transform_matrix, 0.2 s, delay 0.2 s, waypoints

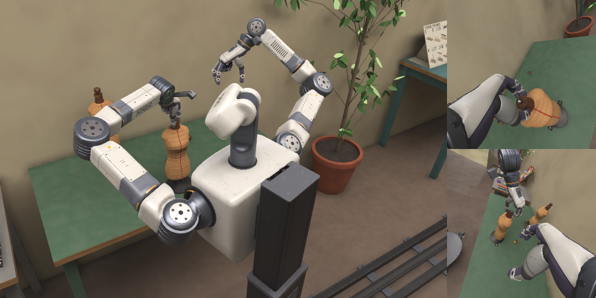R 446 -365 1234, -10 8 -99, 62 79 0, 80, tips 15 0 124, 24 94 126, 7 96 125, -10 40 66, -22 39 59. L 521 -137 1107, 0 0 -100, -65 76 0, 29, tips 15 -24 124, 24 -68 126, 6 -69 125, -10 -43 56, -22 -42 51. Base. Camera -481 627 1889, 56 -58 -59, -71 -70 1
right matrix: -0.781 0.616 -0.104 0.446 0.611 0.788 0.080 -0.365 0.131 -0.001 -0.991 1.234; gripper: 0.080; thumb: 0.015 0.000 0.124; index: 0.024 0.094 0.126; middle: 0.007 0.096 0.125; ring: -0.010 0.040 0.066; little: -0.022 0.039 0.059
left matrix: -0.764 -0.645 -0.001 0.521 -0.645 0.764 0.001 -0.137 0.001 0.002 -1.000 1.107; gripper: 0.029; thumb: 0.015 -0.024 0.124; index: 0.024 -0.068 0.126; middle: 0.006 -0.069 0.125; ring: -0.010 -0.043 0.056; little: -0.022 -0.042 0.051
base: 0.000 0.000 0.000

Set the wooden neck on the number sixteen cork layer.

right matrix: -0.779 0.617 -0.112 0.495 0.610 0.787 0.088 -0.332 0.142 0.000 -0.990 1.150; gripper: 0.052; thumb: 0.015 0.012 0.124; index: 0.024 0.080 0.125; middle: 0.007 0.081 0.125; little: -0.021 0.039 0.060
left matrix: -0.764 -0.645 -0.002 0.521 -0.645 0.764 0.001 -0.136 0.001 0.002 -1.000 1.126; gripper: 0.042; thumb: 0.015 -0.019 0.124; index: 0.024 -0.075 0.126; middle: 0.006 -0.076 0.125; ring: -0.010 -0.043 0.061; little: -0.021 -0.040 0.055
